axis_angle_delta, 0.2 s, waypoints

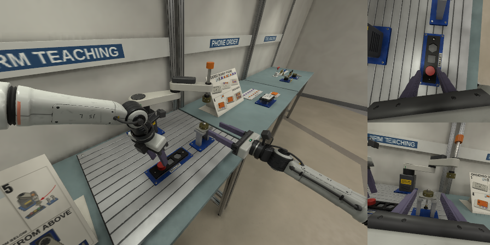R 606 -275 134, 85 52 -2, 52 -85 0, 79. L 541 -1 70, 19 -18 -97, -69 -72 0, 51. Base. Camera 156 -19 505, 81 -18 -56, -22 -98 0

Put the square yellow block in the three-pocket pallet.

right position: 0.0 0.0 0.0; gripper: 7.8
left position: 1.8 6.7 2.4; rotation: 0.04 0.13 -0.99 5.5
base: 0.0 0.0 0.0
